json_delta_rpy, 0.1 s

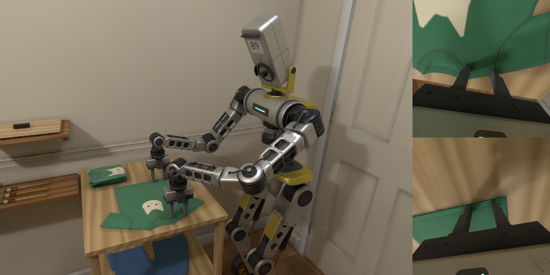R 499 -248 796, 0 0 -100, -100 -1 0, 44. L 491 52 796, 0 0 -100, -100 -2 0, 44. Base. Camera 762 943 1488, -37 -86 -36, -92 39 2

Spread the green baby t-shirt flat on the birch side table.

{"right": {"position": {"x": 0.1, "y": -0.1, "z": -1.2}}, "left": {"position": {"x": 0.0, "y": 0.0, "z": -0.6}}}
